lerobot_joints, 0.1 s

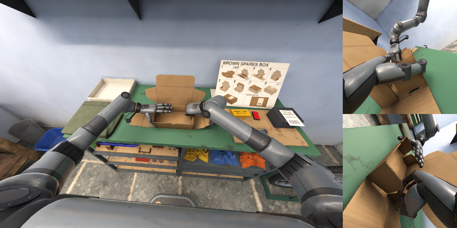R joints 32 43 -45 101 57 -48 -44, 608 -88 38, 43 -5 -90, 12 99 1, 0, tips 16 36 106, 24 50 108, 6 46 61, -14 43 56. L joints 29 39 -28 77 116 -65 -81, 574 112 29, 7 -54 -84, -9 83 -55, 96, tips 97 -36 88, 34 -145 94, 6 -153 101, -22 -144 97. Torso joints 718. Base. Head 4 50. Camera 124 6 608, 64 5 -77, 7 -100 0
{"right_j1.pos": 32.2, "right_j2.pos": 43.0, "right_j3.pos": -45.4, "right_j4.pos": 101.2, "right_j5.pos": 57.0, "right_j6.pos": -48.0, "right_j7.pos": -43.6, "right_grip.pos": 0, "right_thumb_x.pos": 16.3, "right_thumb_y.pos": 35.7, "right_thumb_z.pos": 106.5, "right_index_x.pos": 24.2, "right_index_y.pos": 49.9, "right_index_z.pos": 107.7, "right_middle_x.pos": 5.6, "right_middle_y.pos": 46.0, "right_middle_z.pos": 60.9, "right_ring_x.pos": -13.6, "right_ring_y.pos": 43.2, "right_ring_z.pos": 56.0, "left_j1.pos": 29.1, "left_j2.pos": 39.2, "left_j3.pos": -27.6, "left_j4.pos": 76.8, "left_j5.pos": 115.8, "left_j6.pos": -64.5, "left_j7.pos": -81.4, "left_grip.pos": 100, "left_thumb_x.pos": 97.0, "left_thumb_y.pos": -35.9, "left_thumb_z.pos": 88.3, "left_index_x.pos": 33.6, "left_index_y.pos": -144.9, "left_index_z.pos": 94.2, "left_middle_x.pos": 5.6, "left_middle_y.pos": -153.1, "left_middle_z.pos": 101.3, "left_ring_x.pos": -21.9, "left_ring_y.pos": -144.5, "left_ring_z.pos": 96.6, "t1.pos": 717.5, "forward.pos": 0.0, "left.pos": 0.0, "turn_left.pos": 0.0, "pan.pos": 4.1, "tilt.pos": 50.1}

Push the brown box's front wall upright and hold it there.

{"right_j1.pos": 32.2, "right_j2.pos": 42.5, "right_j3.pos": -46.0, "right_j4.pos": 99.6, "right_j5.pos": 57.7, "right_j6.pos": -47.7, "right_j7.pos": -44.6, "right_grip.pos": 0, "right_thumb_x.pos": 19.7, "right_thumb_y.pos": 51.8, "right_thumb_z.pos": 98.5, "right_index_x.pos": 23.2, "right_index_y.pos": 38.0, "right_index_z.pos": 98.8, "right_middle_x.pos": 5.6, "right_middle_y.pos": 45.4, "right_middle_z.pos": 63.1, "right_ring_x.pos": -13.5, "right_ring_y.pos": 43.2, "right_ring_z.pos": 56.0, "left_j1.pos": 36.2, "left_j2.pos": 34.6, "left_j3.pos": -29.1, "left_j4.pos": 63.9, "left_j5.pos": 116.9, "left_j6.pos": -72.5, "left_j7.pos": -81.5, "left_grip.pos": 100, "left_thumb_x.pos": 97.9, "left_thumb_y.pos": -31.0, "left_thumb_z.pos": 88.3, "left_index_x.pos": 33.3, "left_index_y.pos": -146.1, "left_index_z.pos": 92.5, "left_middle_x.pos": 5.6, "left_middle_y.pos": -152.4, "left_middle_z.pos": 101.3, "left_ring_x.pos": -22.1, "left_ring_y.pos": -144.4, "left_ring_z.pos": 96.7, "t1.pos": 716.9, "forward.pos": 0.0, "left.pos": 0.0, "turn_left.pos": 0.0, "pan.pos": 4.1, "tilt.pos": 50.1}
